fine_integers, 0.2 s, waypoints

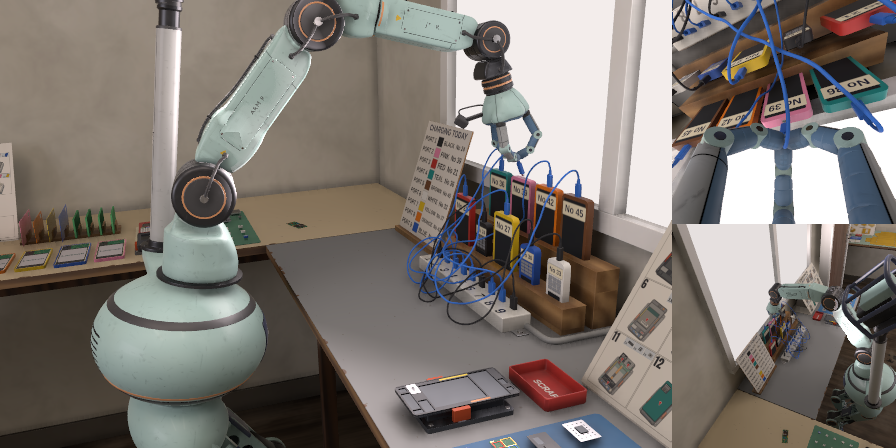R 601 -124 262, 26 -13 -96, 81 58 14, 0, tips 0 -7 132, 7 5 132, -6 3 131. Base. Camera -208 -1157 515, 34 89 -29, 93 -37 -4
60112,-12448,26156,13267,25231,137,0,0,-740,13188,689,458,13244,-583,269,13093,0,0,0

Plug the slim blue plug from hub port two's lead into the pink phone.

60115,-12454,25746,13270,25239,146,0,0,-97,12733,-287,-153,12478,186,-121,12528,2,0,0
